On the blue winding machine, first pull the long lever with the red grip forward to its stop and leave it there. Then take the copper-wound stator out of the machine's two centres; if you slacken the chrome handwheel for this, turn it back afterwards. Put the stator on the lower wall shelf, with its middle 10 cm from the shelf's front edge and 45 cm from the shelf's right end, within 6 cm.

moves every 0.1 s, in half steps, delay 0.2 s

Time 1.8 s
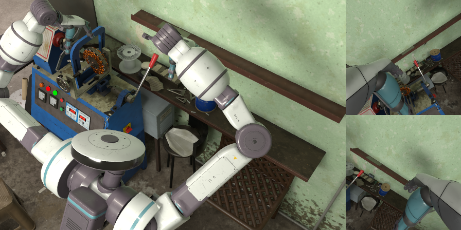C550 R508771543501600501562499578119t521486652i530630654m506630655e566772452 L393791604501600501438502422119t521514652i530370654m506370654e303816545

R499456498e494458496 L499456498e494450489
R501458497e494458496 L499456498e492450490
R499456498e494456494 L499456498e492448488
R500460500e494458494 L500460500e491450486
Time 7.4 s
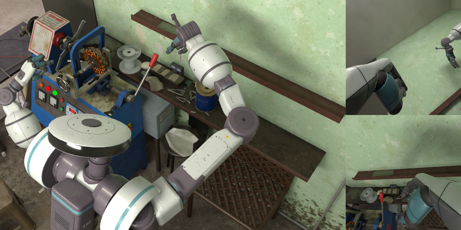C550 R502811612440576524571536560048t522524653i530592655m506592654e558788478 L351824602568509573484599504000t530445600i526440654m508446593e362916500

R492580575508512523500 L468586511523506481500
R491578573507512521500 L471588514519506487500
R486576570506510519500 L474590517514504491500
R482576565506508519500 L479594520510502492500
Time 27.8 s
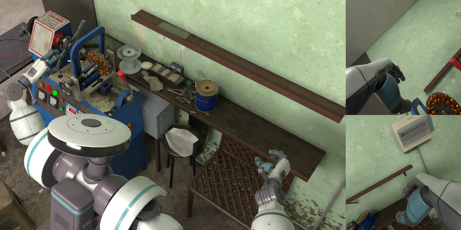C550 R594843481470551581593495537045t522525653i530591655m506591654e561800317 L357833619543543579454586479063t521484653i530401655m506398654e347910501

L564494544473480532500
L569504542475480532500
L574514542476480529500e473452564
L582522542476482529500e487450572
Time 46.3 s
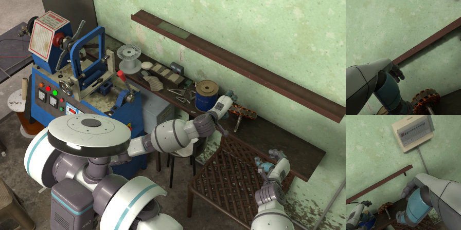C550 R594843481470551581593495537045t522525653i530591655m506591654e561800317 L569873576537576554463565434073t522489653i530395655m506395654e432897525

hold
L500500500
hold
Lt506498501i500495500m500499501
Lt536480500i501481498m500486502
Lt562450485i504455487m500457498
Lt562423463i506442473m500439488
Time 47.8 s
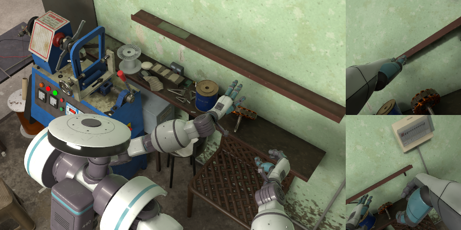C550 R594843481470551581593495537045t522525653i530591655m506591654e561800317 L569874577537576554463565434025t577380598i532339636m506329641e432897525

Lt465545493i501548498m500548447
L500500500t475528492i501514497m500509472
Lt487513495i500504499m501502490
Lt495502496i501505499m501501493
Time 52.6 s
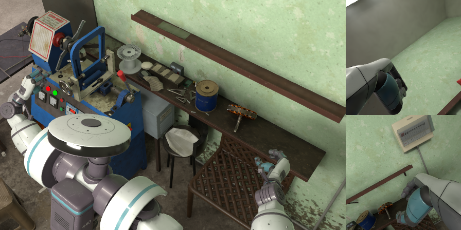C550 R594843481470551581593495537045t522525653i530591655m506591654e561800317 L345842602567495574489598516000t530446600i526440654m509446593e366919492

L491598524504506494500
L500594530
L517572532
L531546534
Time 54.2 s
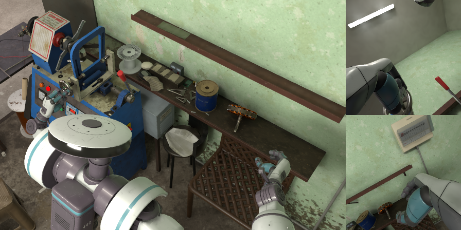C550 R595843480470551581593495537045t522525653i530591655m506591654e561800317 L363873602570480568501596527000t530445600i525433656m509446593e389922488

L467532545i501506498
L478508535i501506498
Li500506498
L506498513i500505498
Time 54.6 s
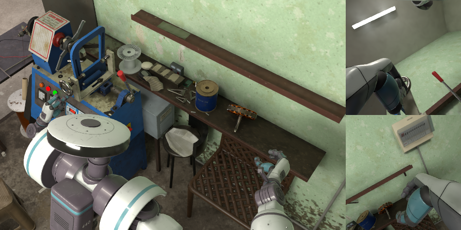C550 R594843481470551581593495537045t522525653i530591655m506591654e561800317 L356886607571479567503596527000t530445600i527442653m509446593e382920494

Li500503499
Li499500500
Li500499500
L496490520i499497501
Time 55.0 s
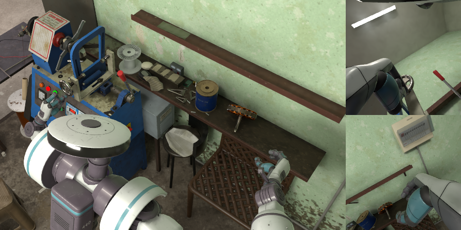C550 R594843480470551581593495537045t522525653i530591655m506591654e561800317 L355885608571480568502596527000t530446600i527445652m509446593e381920495

L464466544
L448442552
L469424534i499499500
L503424508
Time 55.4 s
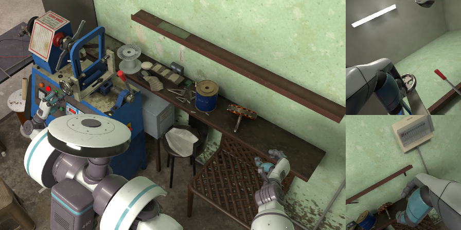C550 R594843481470551581593495537045t522525653i530591655m506591654e561800317 L352883611571480568502596526000t530446600i526442653m509446593e378919498

L526432489
L542452475i499497501
L557480463t500498499i498492503e550516455
L564510457i498491503
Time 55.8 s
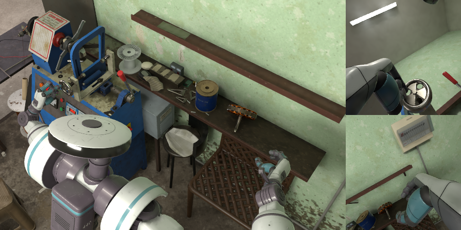C550 R594843481470551581593495537045t522525653i530591655m506591654e561800317 L353868611571482568501597525000t529448601i527447651m509446593e380919498

L558540461t500498499i498492503
L540560476t500498499i497488504
L521574499i497486505
L493576523
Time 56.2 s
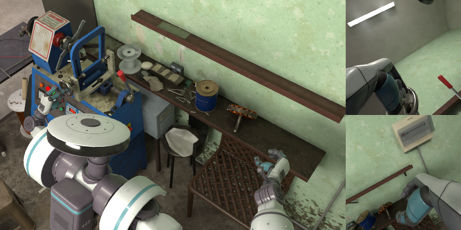C550 R594843481470551581593495537045t522525653i530591655m506591654e561800317 L362872603570481568501597526000t529447600i526444652m509446593e388922489

L464560544
L448534558
L443498562
L449468549i499501500
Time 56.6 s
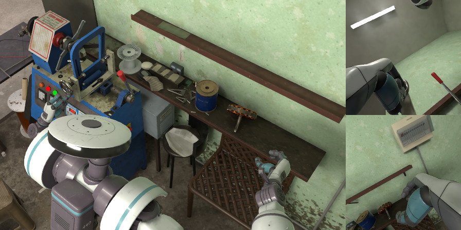C550 R594843480470551581593495537045t522525653i530591655m506591654e561800317 L358885607571479568502596527000t529445600i525433656m509446593e382920495

L464440536i500503499
L484428520i500505499
L504424505i500505499
L523432492i499503499
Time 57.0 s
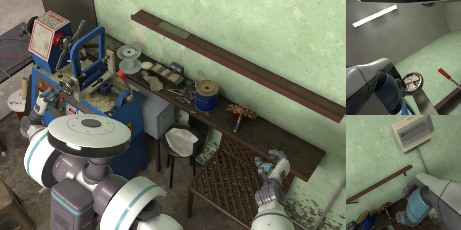C550 R594843480470551581593495537045t522525653i530591655m506591654e561800317 L350879614572480567502596527000t529445600i525432656m509446593e376917502

L542452475i499498501e541514465
L558478461
L565512455i498493503
L558540459i498492503
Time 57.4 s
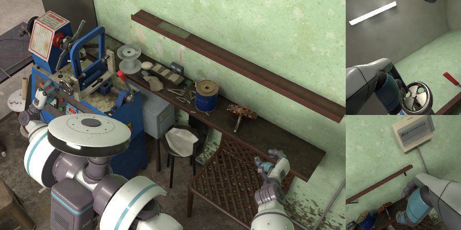C550 R594843481470551581593495537045t522525653i530591655m506591654e561800317 L354867611571482568501597525000t529446600i527448650m509446593e380919498

L540562476
L521570493
L501570516i497490503
L475556538
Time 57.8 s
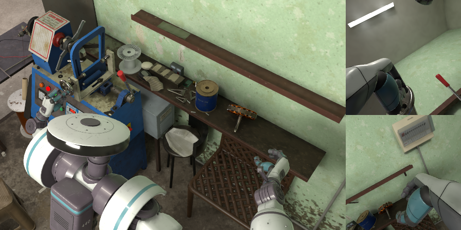C550 R593843481470551581593495537045t522525653i530591655m506591654e561800317 L362875604570481569501597526000t529447600i526444652m509446593e388922489

L452532557
L444502564i499499500
L446470552i499500500
L464442536
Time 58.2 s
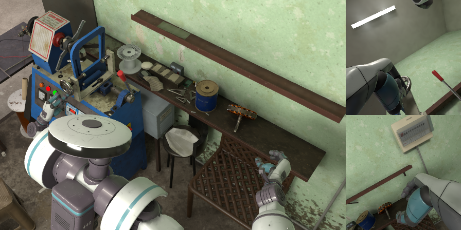C550 R595843480470551581593495537045t522525653i530591655m506591654e561800317 L357885609571479568502596527000t529445600i525433656m509446593e382920495

L486426520i500504499
L504424507i499504499
R496498508 L523432492i499502499e523508481
L543452477
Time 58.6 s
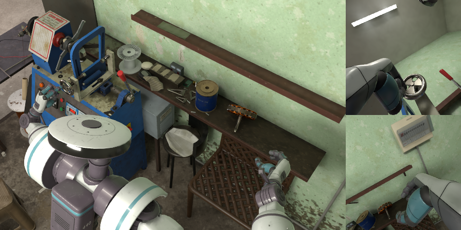C550 R595843480470551581593495537045t522525653i530591655m506591654e561800317 L350875614572480567501596527000t529445600i526439654m509446593e375917503

L558478461i498491503
L565510455i497489504
L557542462i497489504
L538562474i496486505
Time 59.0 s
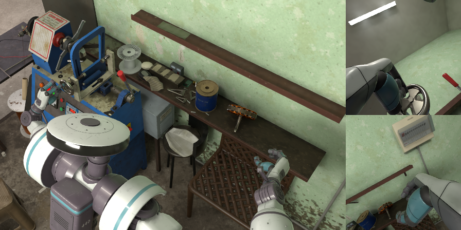C550 R594843481470551581593495537045t522525653i530591655m506591654e561800317 L359867608571482568501597525000t529446600i527449650m509446593e385921493

L520572491i496484506
R505504496500500500500 L505568509i497490503
L483554529i499500500
L459532548i501508498
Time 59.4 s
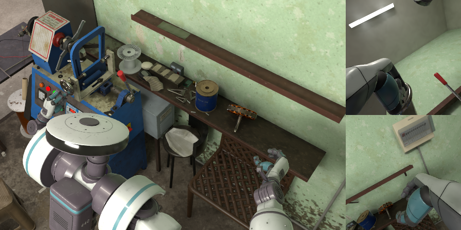C550 R593843481470551581593495537045t522525653i530591655m506591654e561800317 L362879605570480569501597526000t529445600i525436655m509446593e388921490

L441502556i501510497
R497498503 L444472551i501512496
R500498500 L459444535i502516495
L483428518i502514495
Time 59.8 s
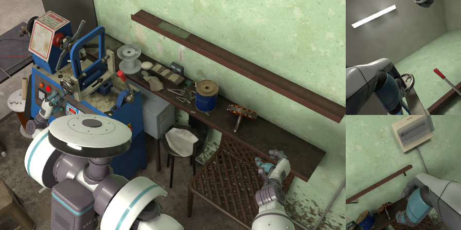C550 R594843481470551581593495537045t522525653i530591655m506591654e561800317 L353884614571479567502596527000t529445600i524431656m509446593e377918501

L502424506i502512496e501502497
L513438494i500503499
L522464484i499497501
L523480481i499495502
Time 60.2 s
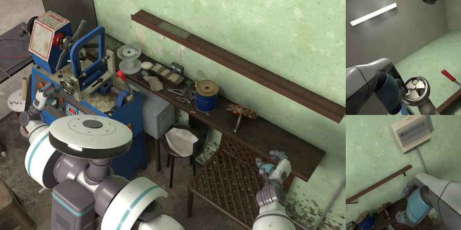C550 R595844480470551581593495537045t522525653i530591655m506591654e561800317 L352871615572481567501596526000t529445600i528451649m509446593e376917502

L517490488i499495502
hold
hold
hold
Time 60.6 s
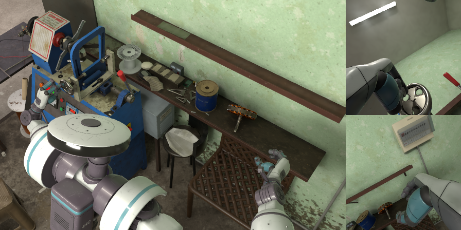C550 R595843481470551581593495537045t522525653i530591655m506591654e561800317 L356866612571481568501597526000t529446600i528450649m509446593e380919498

R498500501 L537516472i499498501
L570534446
L560558452i499496502
L526570478i498490505
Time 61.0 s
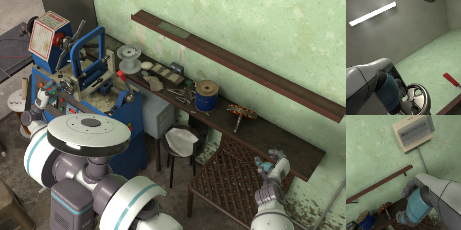C550 R594843481470551581593495537045t522525653i530591655m506591654e561800317 L360869609571481568501597526000t529446600i527448650m509446593e387921492

L506572506i498489505
R506504500 L481566532i499495502
L457540553
L441514562
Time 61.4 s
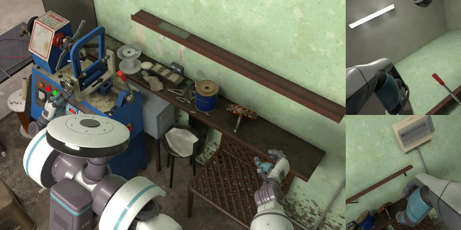C550 R594843480470551581593495537045t522525653i530591655m506591654e561800317 L363881604570480568502596527000t529446600i526439654m509446593e388921490

R497498503 L445476561
L458448544
L484426527i500503499
L503422514e496498506
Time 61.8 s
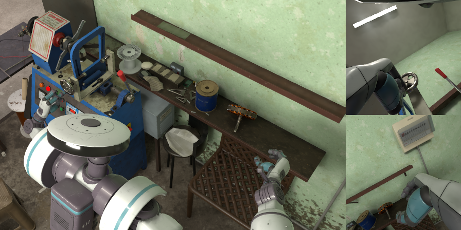C550 R594843481470551581593495537045t522525653i530591655m506591654e561800317 L351884614571479567502596527000t529446600i525437655m509446593e377918500

L520442502
L526466491
L513484483i499493502
L487492475i499494502
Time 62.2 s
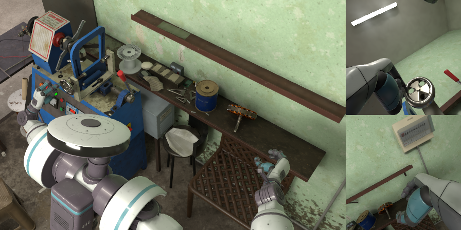C550 R594843481470551581593495537045t522525653i530591655m506591654e561800317 L349869615571481568501597526000t529446600i527445652m509446593e376918501

L456496471i499498501
L436498469i500501500
L430498473
L433496477
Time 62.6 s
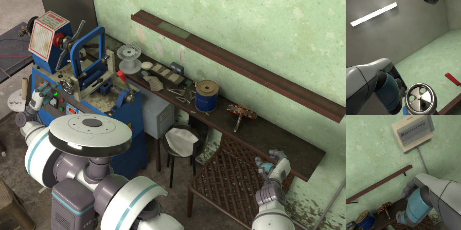C550 R595843481470551581593495537045t522525653i530591655m506591654e561800317 L345868609571481568501597526000t529445600i525438654m509446593e372918498

R503502501 L450496483
L466498488
L484500495
hold
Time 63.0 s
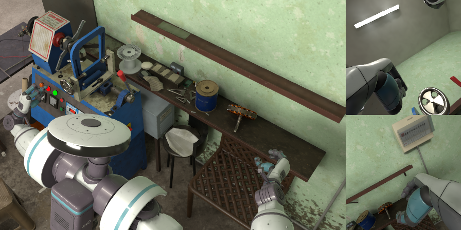C550 R594843481470551581593495537045t522525653i530591655m506591654e561800317 L333867605571481568501596526000t529445600i526439654m509446593e365917498

L500500500
L500500500
hold
Lt500498507i499490503m500500506
Lt498510535i497468505m499497524
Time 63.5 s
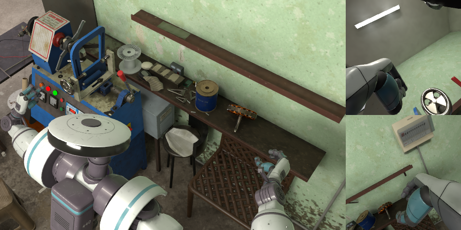C550 R594843481470551581593495537045t522525653i530591655m506591654e561800317 L331867604571480568501596526000t529445600i526439654m509446593e365917498

Lt493539552i501447502m497471550
Lt493562543i505444498m497434554
Lt495556519i505461495m499437535
Li504477495m500457511
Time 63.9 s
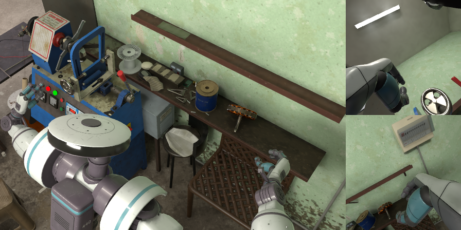C550 R594843481470551581593495537045t522525653i530591655m506591654e561800317 L331867604571480568502596526027t525465644i524402659m506433632e365917498

Lt500514498m500479500
Lt500507498
Lt500504499
hold
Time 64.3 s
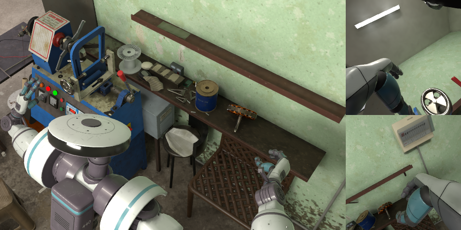C550 R594843481470551581593495537045t522525653i530591655m506591654e561800317 L331867604571480568502596526119t522512652i530371654m506373655e365917498

hold
hold
hold
hold
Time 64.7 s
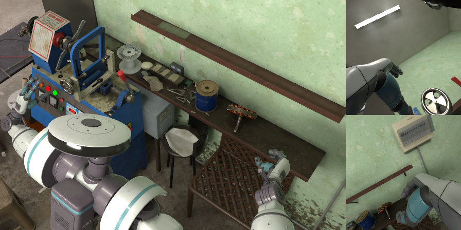C550 R594843481470551581593495537045t522525653i530591655m506591654e561800317 L331867604571480568502596526119t522514652i530370654m505370655e365917498

hold
hold
hold
hold
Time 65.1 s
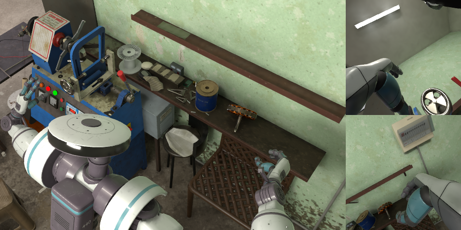C550 R594843481470551581593495537045t522525653i530591655m506591654e561800317 L331867604571480568502596526119t522514652i530370654m505370655e365917498

hold
hold
